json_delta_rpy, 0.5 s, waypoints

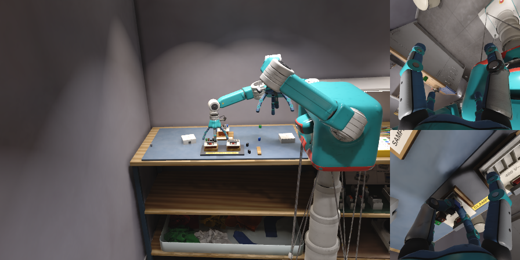R 572 -419 87, 0 5 -100, -1 100 5, 10, tips 0 -10 121, 76 0 122, 0 13 122, -75 0 122. L 272 60 425, 1 50 -87, -1 -87 -50, 126, tips 0 73 123, 73 0 123, 0 -73 123, -73 0 123. Base. Camera 445 1368 864, 13 -92 -37, -99 -11 -7

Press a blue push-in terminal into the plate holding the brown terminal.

{"right": {"position": {"x": 0.4, "y": 0.8, "z": 2.8}, "grip": 0.00, "thumb": {"thumb_x": 0.0, "thumb_y": 33.1, "thumb_z": -31.0}, "index": {"index_x": -0.1, "index_y": 0.0, "index_z": 0.1}, "middle": {"middle_x": 0.0, "middle_y": -44.2, "middle_z": -51.9}, "ring": {"ring_x": -0.3, "ring_y": 0.0, "ring_z": -0.1}}, "left": {"position": {"x": -0.3, "y": 0.0, "z": 0.3}}, "base": {"forward": -0.1, "left": 0.0, "turn_left": 0.0}}
